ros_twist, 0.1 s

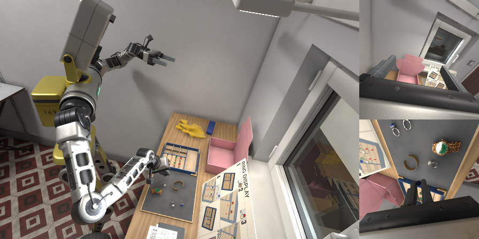R 413 -223 95, 52 14 -84, -85 18 -50, 12. L 448 148 531, 85 -52 -7, -51 -85 13, 110. Base. Camera 253 -822 903, 24 77 -60, 97 -21 12

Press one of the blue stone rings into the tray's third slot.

right_twist: {linear: {x: 0.051, y: 0.159, z: -0.008}, angular: {x: -0.92, y: 0.11, z: 1.14}}
right_gripper: {position: 0.000}
left_twist: {linear: {x: 0.000, y: 0.000, z: 0.000}, angular: {x: 0.00, y: 0.00, z: 0.00}}
left_gripper: {position: 0.110}
cmd_vel: {linear: {x: 0.000, y: 0.000}, angular: {z: 0.00}}
